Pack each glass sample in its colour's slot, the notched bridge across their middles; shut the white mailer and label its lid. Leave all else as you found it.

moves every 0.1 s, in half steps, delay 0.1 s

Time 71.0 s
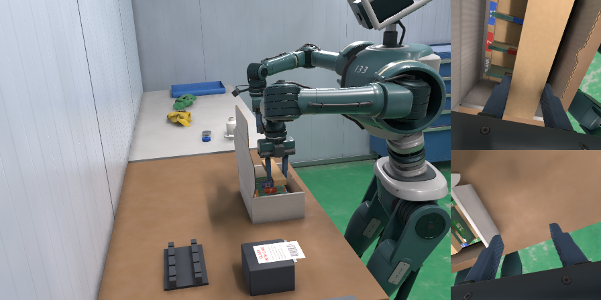C519 R526623646500600500504500600064e581564696 L534639573500600500599500514039e531560501

hold
L500500498
L498502498
L488510497
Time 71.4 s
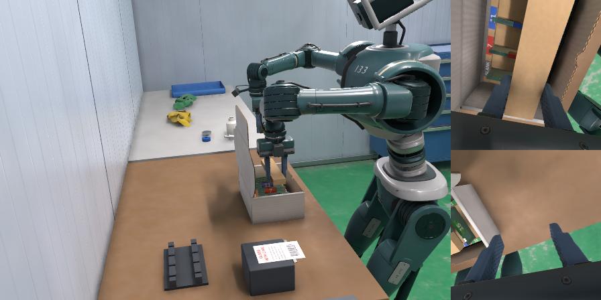C519 R526623646500600500504500600064e581564696 L533639574500600500599500514039e531560502

L481520494
L483536494
L490548497500502500500
L496544500
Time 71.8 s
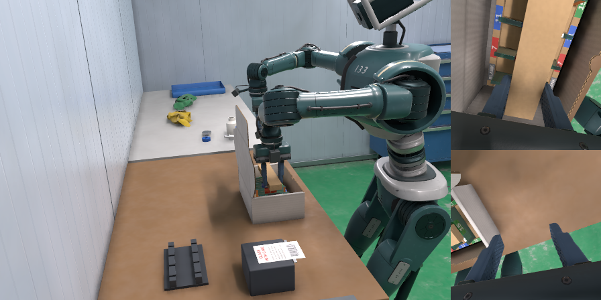C519 R525623646500600500504500600064e581564696 L530645573500600500599500514039e531563502

L500532500
L500526500
L500524500
L500514500
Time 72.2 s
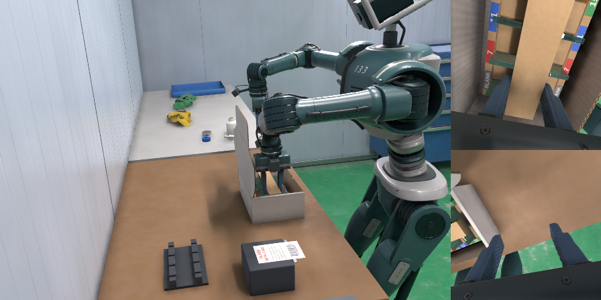C519 R526623646500600500504500600064e581564696 L530652573500600500599500513040e531568503

hold
hold
L500506498498500500516
hold
L500504500500500500500
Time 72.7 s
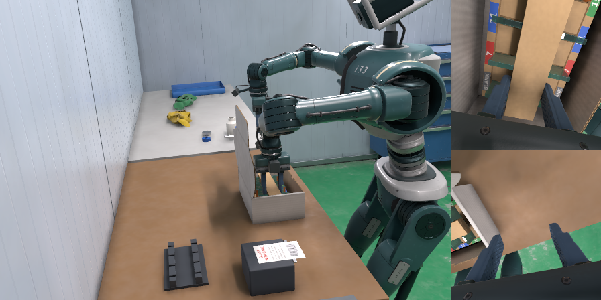C519 R526623646500600500504500600064e581564696 L530653573500600500599500513045e531569503

hold
L500488500
L502468502
L508448521
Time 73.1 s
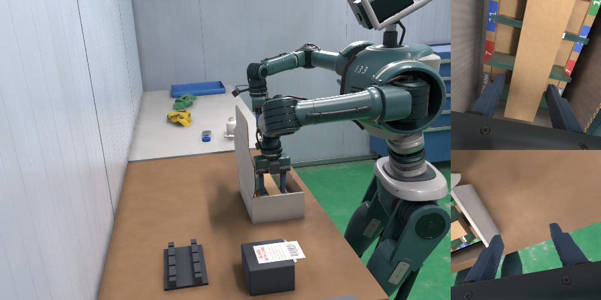C519 R526623646500600500504500600064e581564696 L530653573500600500599500513056e531569503

L517438548
L522442561e498466554
L518454552e499476544
L512472534e501486530
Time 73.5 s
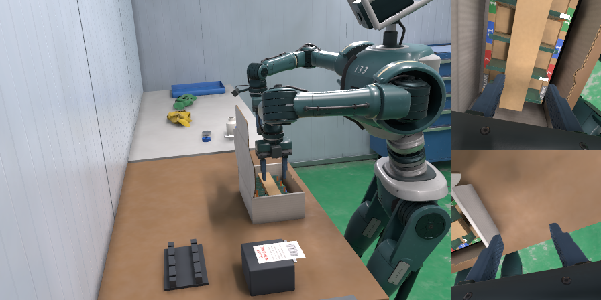C519 R526623646500600500504500600064e581564696 L533641580500600500599500513056e530563509

L506490515
hold
hold
hold
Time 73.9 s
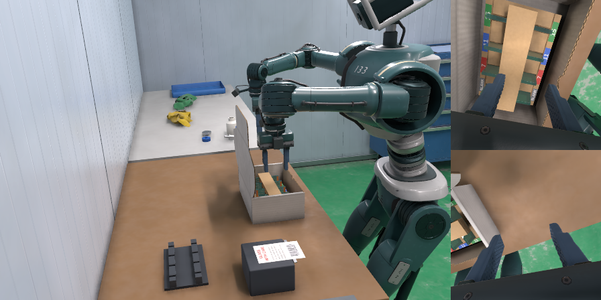C519 R525623646500600500504500600064e581564696 L535637585500600500599500513056e530561513

L500500500 B497498502
B490493507
B479485514
B469477520
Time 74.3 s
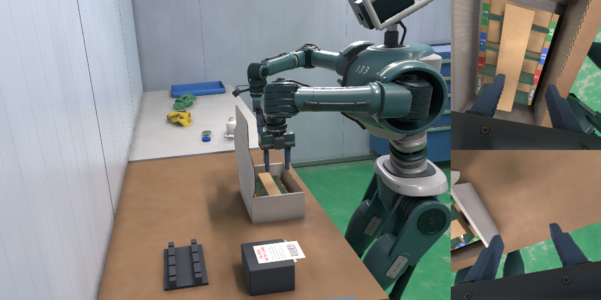C519 R527623646500600500503500600064e582564697 L537638585500600500599500515056e532561513

B461470526
B456466529
B454465531
B455467530
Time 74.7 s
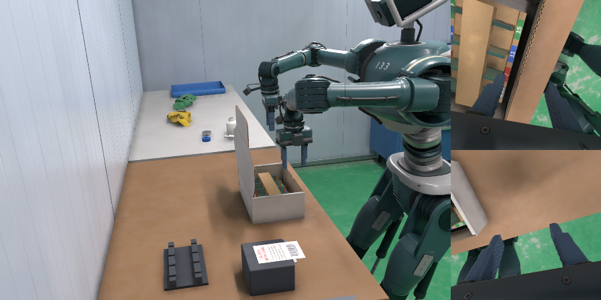C519 R538623651500600500495500600064e588564705 L553637591500600500598500522056e552561518

B460470528
B467475523
B476482516
B487490508
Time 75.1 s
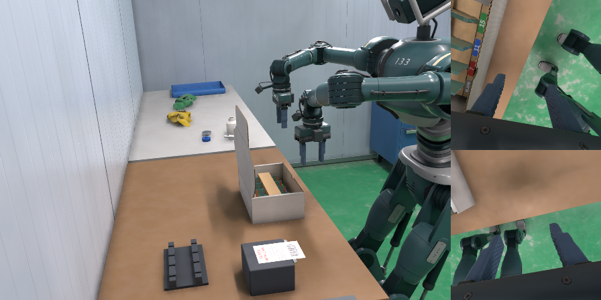C519 R549623656500600500488500599064e595564714 L568637597500600500596500529056e574561525

hold
hold
hold
hold
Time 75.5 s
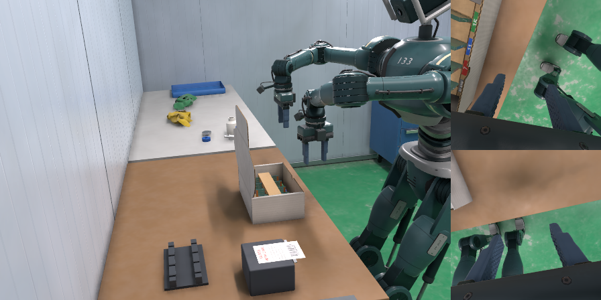C519 R549623657500600500487500599064e596564716 L569638598500600500595500530056e577561527

hold
hold
hold
R489490491498488502476 L492492481504500500484
R476480481496474504500 L484484460508502501500
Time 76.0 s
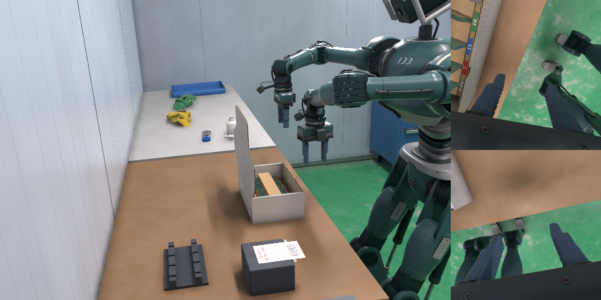C519 R550623657500600500487500599064e596564716 L569637598500600500595500530056e577561527

R461466468493456505500 L473474433514504503500
R454458459491444507500 L469466416518504504500
R448452456491440509500 L464462408520504504500
R446452456491440509500 L464462408520506504500e556488391
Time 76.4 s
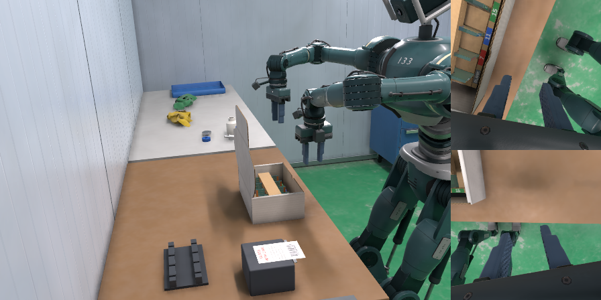C519 R542616651498600495459504591040e591562712 L564632586498600509596500528040e582559510

R444456458491438509500 L464464408518506504500e561496400
R444460458489438509500 L464462408518504504500e564498412
R442466460489438509500e462490460 L464462406518504504500
R440470463491438509500e464490458 L464462408518504504500
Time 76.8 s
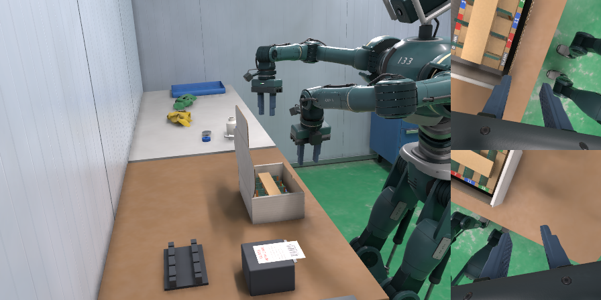C519 R531607642496599486424506565040e583560705 L557624566495597523597499524040e595558489

R435476467491438509500e459492449 L466464408518506504500
R433484469491438509500e460500445 L464464408520506504500
R429488470489438509500e462500442 L460460409520504504500
R430494474489442509500 L455464411520504504500
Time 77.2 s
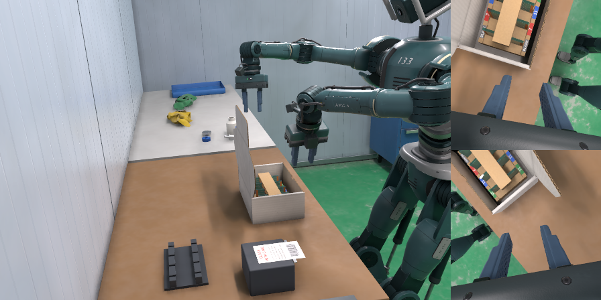C519 R517602635499598478403505525040e575559695 L549616547493593536598499521040e608560476

R442496480491452509500 L442466421520506504500
R457500485495464508500 L429472432522506504500
R477500493498480504500 L410478454522506504500
L402486475519506506500
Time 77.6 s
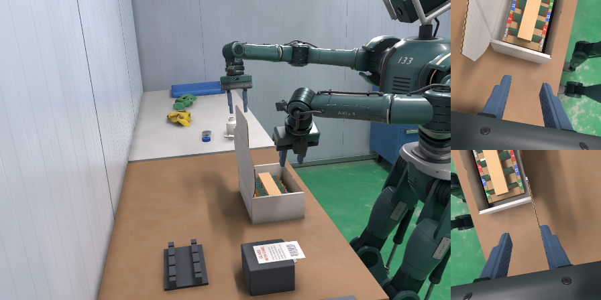C519 R506601630504596473401501489040e568559682 L537609530492586550599499517040e611562473

L414494493515504506500
R498500502 L436498499510502503500
L466500500
hold
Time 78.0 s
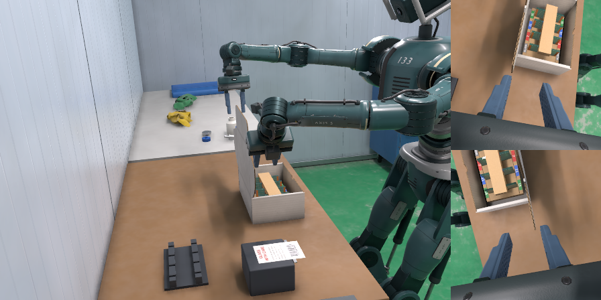C519 R504601630504596473401501486040e567559681 L520607527492579561599499514040e599566483

R502500500 L498500500500500502500
hold
hold
hold
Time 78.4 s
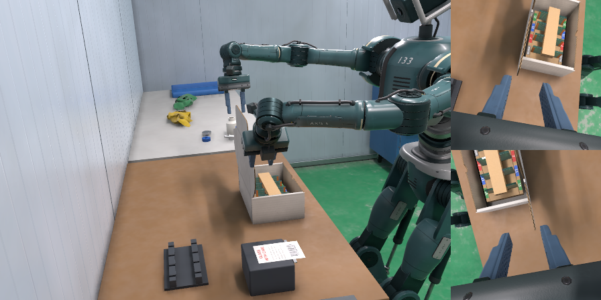C519 R504601630504596473401500486040e567559681 L518607527492579561599500513040e598566485

hold
R494514499 L493510507
R488530499 L486520517
R483548494 L481534528e480506522
R485560492 L482540534
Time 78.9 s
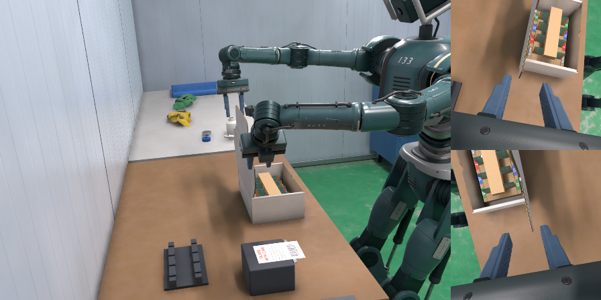C519 R503605630504596473401501486040e567561680 L517609529492579561599500513040e596567486

R491564487 L486544535
R498558486e500518496 L492544535
R502548486e498514496 L497536528
R501534490 L500526520
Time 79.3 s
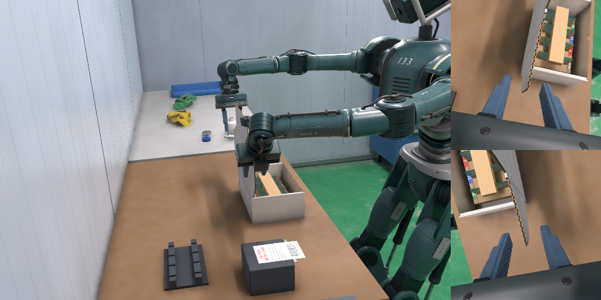C519 R501618628504596473401500486040e566566677 L514618536492579561599500513040e593570490

R501520494 L499514510
L500506504
hold
R500498500500502500460 L500500500500500500460
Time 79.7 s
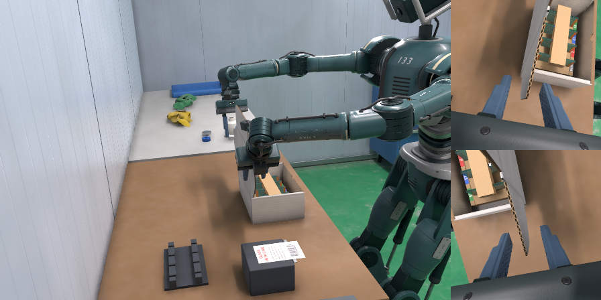C519 R502621627504596473401500486040e565568677 L514621538492579561599500513040e592571491

hold
hold
hold
hold
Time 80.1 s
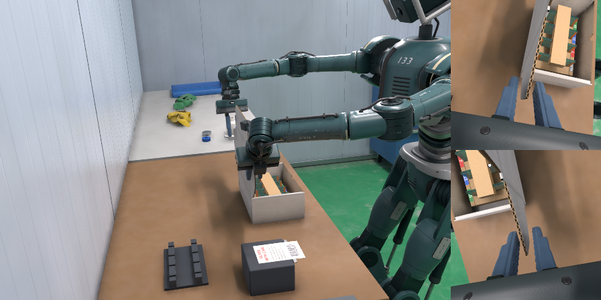C519 R502621626504596473401500487015e565568677 L514621538492579561599500513017e592571491

hold
hold
hold
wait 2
R504500500500510502500 L506500501500492500500
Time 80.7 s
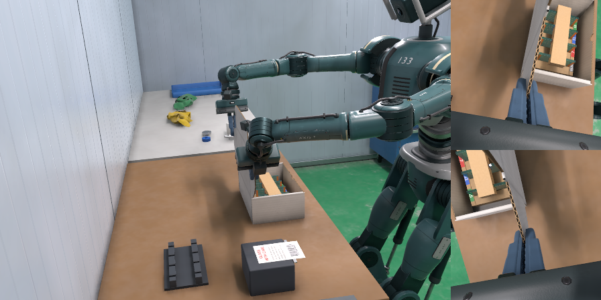C519 R502621626504596473401501487002e565568677 L514621538492579561599500513002e592571491

R510500501500522502500 L512500501500480500500
R518500500500534500500 L518500504500466500500
R522500498500544498500 L521500506500456500500
R526500497500550498500 L523500509500450500500
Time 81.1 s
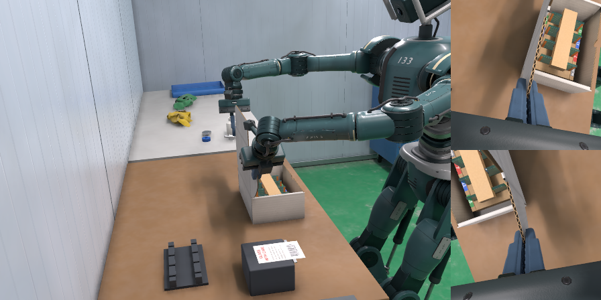C519 R504621627500596472400500500002e567568682 L516621539483579559596501527002e597571485

R529500495500556498500 L525500513500446498500
R529500491500558498500 L524500517500442498500
R527500489500558498500e510486521 L524500519500442500500e518456486
R528502487500556498500 L522502520500444500500e509456495
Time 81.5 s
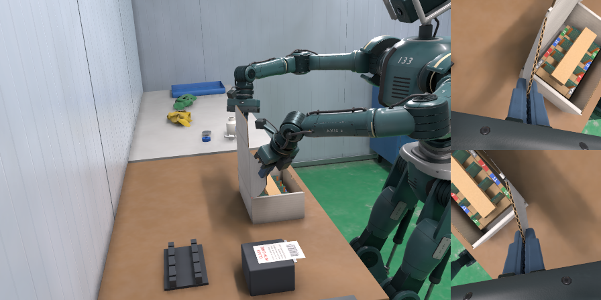C519 R509621625489596474408499538002e571568690 L521621541462579548579500561002e606566477

R526502485500554500500 L522502522500448502500e502486498
R526502483500554500500 L519502524500446502500e494508503
R524504481498556500500 L517504526500444504500
R522504478498556502500 L513504528502444504500
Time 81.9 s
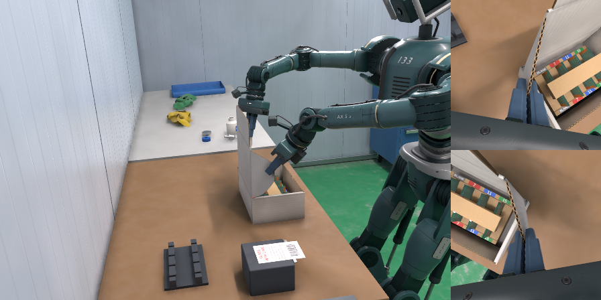C519 R514621622478596481429498571002e573565692 L525621546445578530549502587002e607562476

R520506478496556502500 L509504527502446504500
R518508480496552504500 L507506525501450506500
R520510482495546508500 L510508523501456510500
R520512484493542511500 L510510521502460514500e463520540
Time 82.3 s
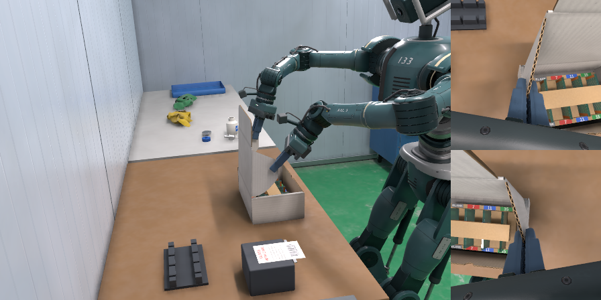C519 R519622617467594489462497592002e571565690 L528622551434575507512502599002e600566483

R520516486493536513500 L512512519502464518500
R521520490492528519500 L514518516499472524500
R525526497491522525500 L519522512499480528500
R526532501491514531500 L521528508498488534500
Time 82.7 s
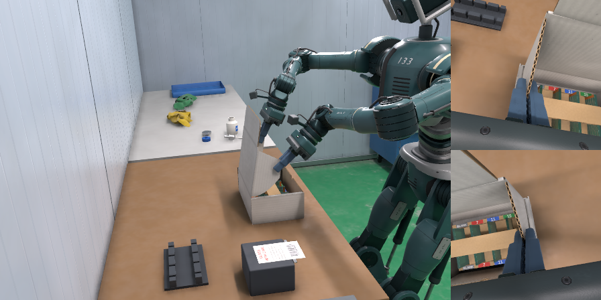C519 R523624614453588494486499599002e571567689 L531624555424564490487500599002e593572491

R526538505490510535500 L522532504496492538500
R525542507492506537500 L522534502496496540500e497552524
R523544507494504538500 L520536502494498540500e497550526
R519544508494502536500 L516536502494498540500e499552528
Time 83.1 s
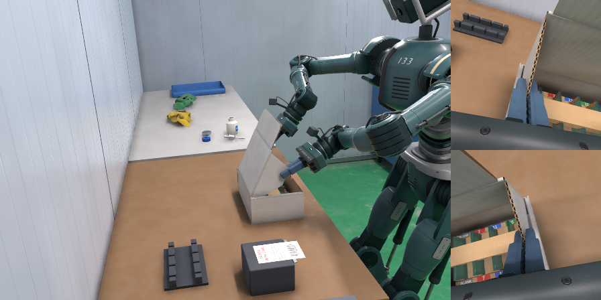C519 R528630614430571493492502600002e573575691 L535631557410541484481497598002e592583495

R515544508494502534500 L514534502494498538500e501554528
R511540507495502530500 L510530501497500532500e508552523
R508534505495504524500 L506524501497500526500e517552514
R506522505497504512500 L504514500498498516500e515536506
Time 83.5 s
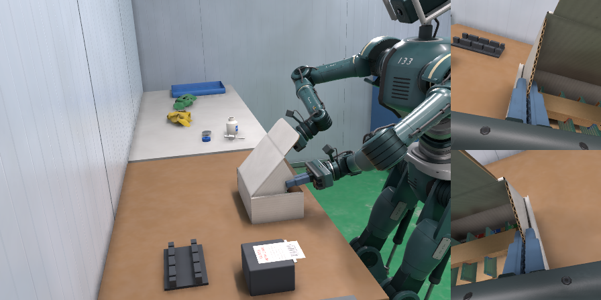C519 R532638614413549490490504599002e575586691 L538638557402514483483495598002e592594501

R502512504
R500508504500502498500
hold
hold
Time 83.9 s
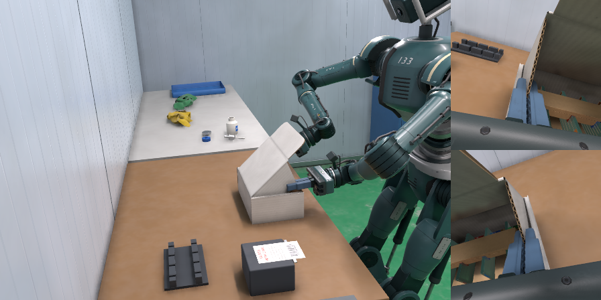C519 R533640614410543489491505599002e575589690 L539640557402507483482495598002e594599502

R500506504500502496512
hold
hold
R498502502500500500500
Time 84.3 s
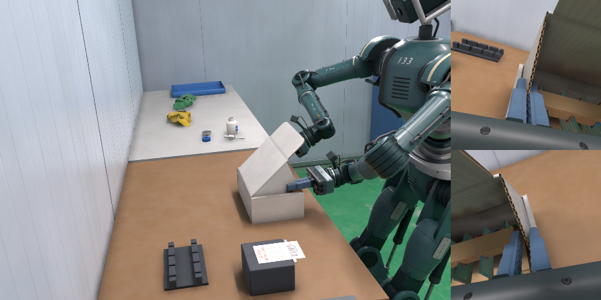C519 R533641615411544490491505599014e575589690 L539640557402508483482495598002e594599502

hold
hold
R502500500
R514494502
R530484503
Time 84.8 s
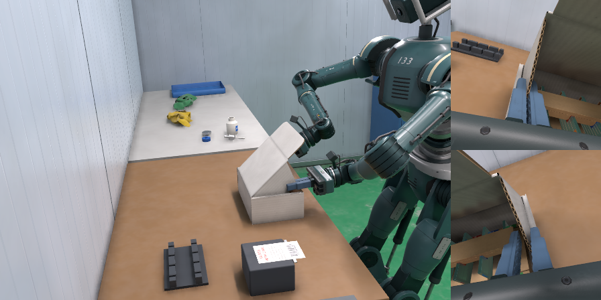C519 R533641615411544490491505599014e576589690 L539640557402508483482495598002e594599502

R539466514494506495500
R539452528485516488500e509480525
R521438547474530481500e514468536
R498428558464540476500e523460549
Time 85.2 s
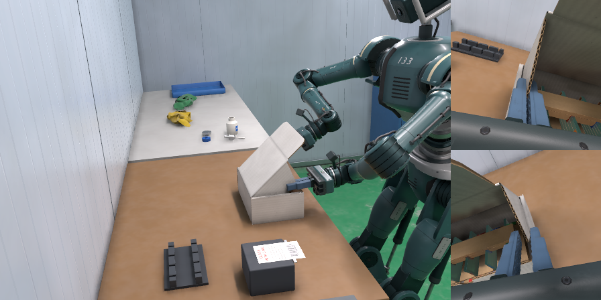C519 R540634618412547492497510599014e577587693 L539640557402508483482495598002e594599502

R484420557459546471500e521452545
R479416544459546471540
R477412510461544474540
R474412477465540474540
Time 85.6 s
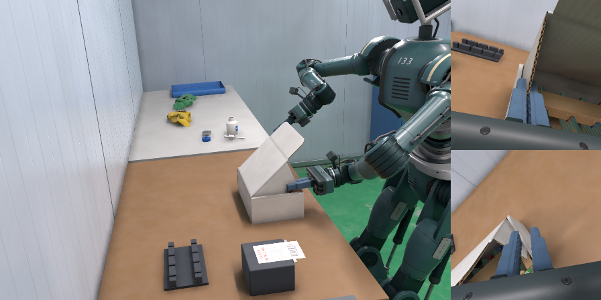C519 R538618629422562503531534589017e581578702 L539640557402507483482495598002e594599502

R473414449468534476540
R475422433470532479540e446468426
R479444417466536476540e446476408
R484470406463540474540e452494402
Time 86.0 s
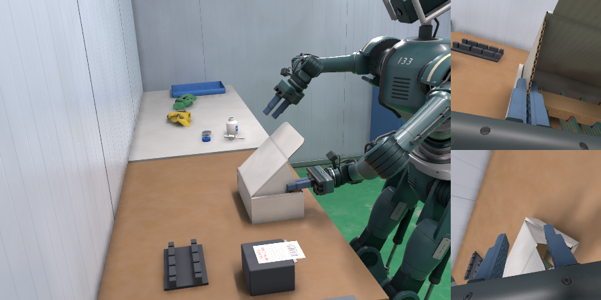C519 R532600621435576506559546566053e572572691 L539640557402507483482495598002e594599502

R488500402461544472540e462516403
R494520405459546471535e473526411
R497526417464538476500e485528434
R499520437472528483500e493524455
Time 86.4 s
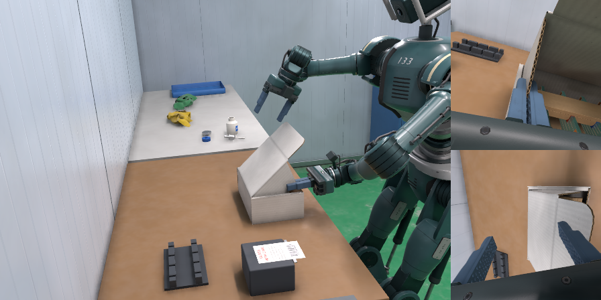C519 R529599601453588501584545530089e564573671 L539640557402507483482495598002e594599502

R500512466483516490500e497514474
R499506488
hold
R500500502500500500500
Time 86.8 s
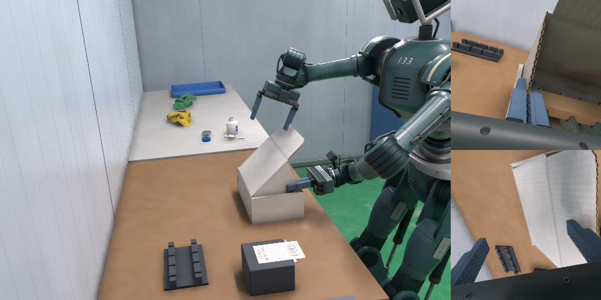C519 R529601592460591495591540512106e563577664 L539640557402507483482495598002e594599502

hold
R500500500
R508510501500498498500
R518524504500498496500
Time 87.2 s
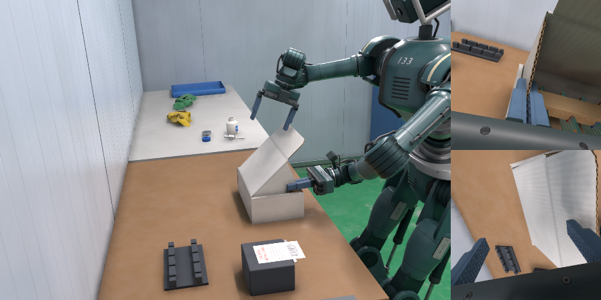C519 R529602592460592494591540512106e563577665 L539640557402507483482495598002e594599502

R524534505503498490500
R524540505504500482500
R522548502505500476500
R522556504505500472500
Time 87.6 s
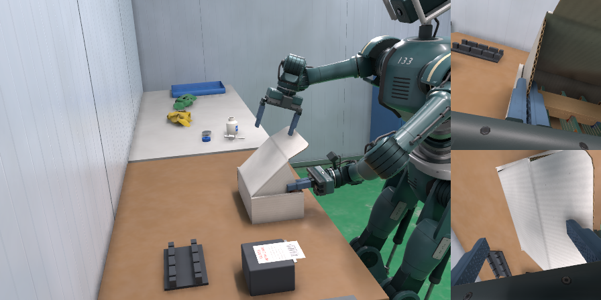C519 R534609593468595495594532513105e564580665 L539640557402506483483495598002e594599502

R518562504505498472500
R512566501505498472500
R504566500503498472500e503520488
R500564500503500474503
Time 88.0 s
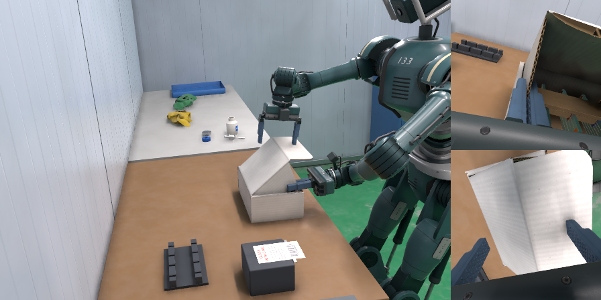C519 R536620593487599498598513514106e565585663 L539640558402506483483495598002e594599502

R492560499504500478500
R488558499504500480494
R486546497501500494500
R488530499499500510486 L498496500500500500512
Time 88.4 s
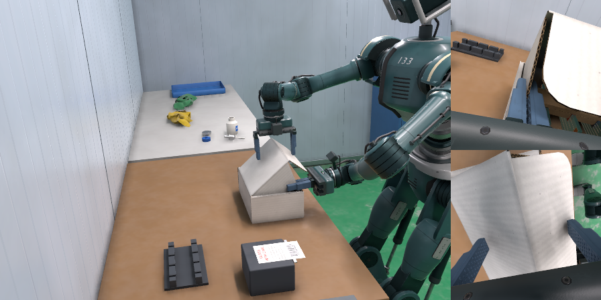C519 R535632593504600501599496514104e565589659 L539640557402508483482495598002e594599502

R492518501498500516500 L500496500500500502500
R494514501499500512496
R494512499497500508500
R494512499497500506496
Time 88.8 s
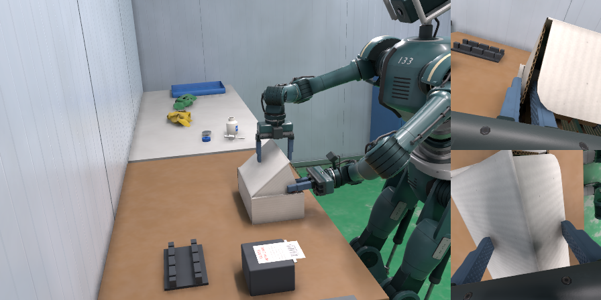C519 R534634593495600500599505514092e566590661 L539640557402507482482495598014e594599501

R492512499 L517498506e509512495
R492514499500502504492 L537496510e521526490
R492516499499502506500 L558490500496502498500e535528474
R494518499499502508494 L572486484486504497516e549524457
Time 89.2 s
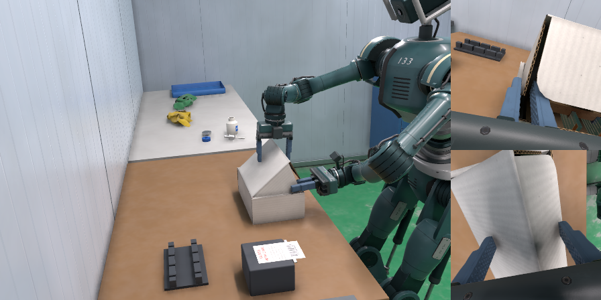C519 R533633593494600499599506515086e566590661 L543640557402507482482496598014e596601501

R494520499 L562486448469508493500e562504426
R496518500500502504496 L538488412451510487500e562466406
R496516500500502504500 L511492395441512484500e552434407
R500518500499502506497 L495496397439514483500e551424419
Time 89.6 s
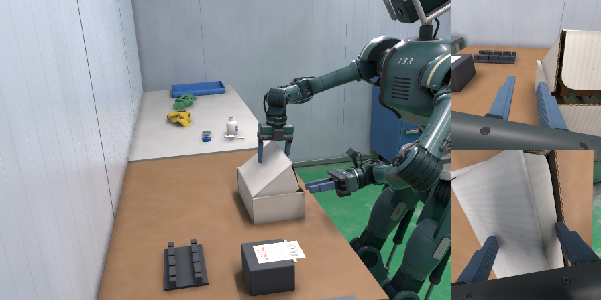C519 R532635593489599499598511514078e566591662 L554637544402510485488523596030e608601487

R502520502497500510500 L489500398437512483500e562432426
R502522502497500510500 L487500398437512483500e576440434
R504522502499502510500 L485498400437512483500e585450443
R504524502499502510500 L485498400437512483500e581454455
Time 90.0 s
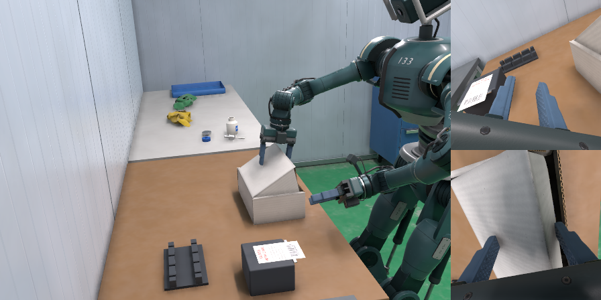C519 R533638593482598497597519514076e567593664 L551636523402516489502564577030e620587471

R506524503499500506500 L485498398437512483500e577452462
R504520502500500504503 L485498398437514483500e571460474
R502516502 L485498398437514483500e567464479
L487498400437512483500
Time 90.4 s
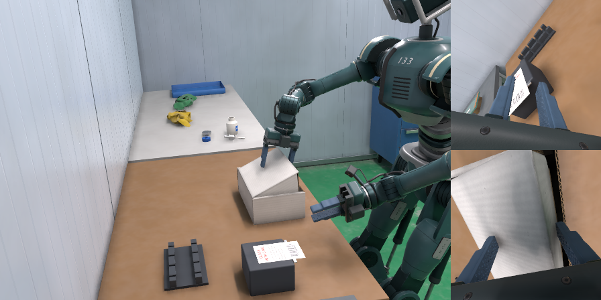C519 R534641593475597497596525514080e569595666 L548636502403523489517590540030e637577463

R500508502500500498497 L489498416447510486500
L491500437461508488500
L494500463477504493500
hold
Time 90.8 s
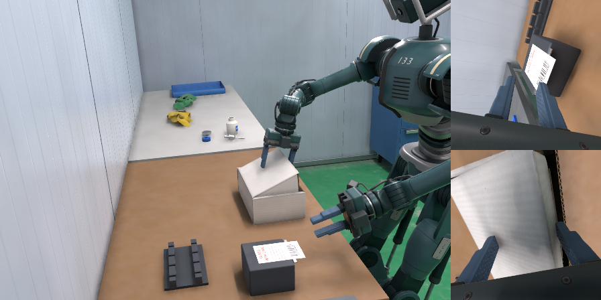C519 R534641593475597496596525514079e569595666 L546635486405528487527596505030e646572461

hold
hold
hold
L500500500
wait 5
L498500500
hold
hold
L498502500
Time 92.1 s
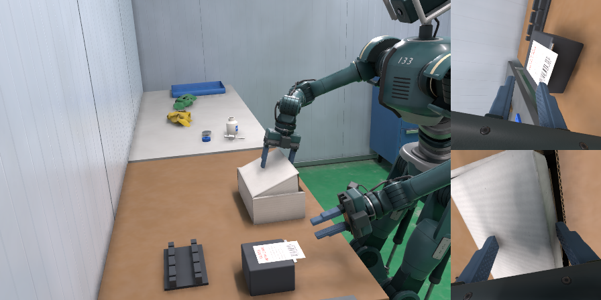C519 R534641593475597496596525514079e569595666 L546635485405527486527596504030e647572461

hold
R500506500500502496508
R506506503501498488500 L496510500500500502500
R514504503502496478519 L494522501499500508500
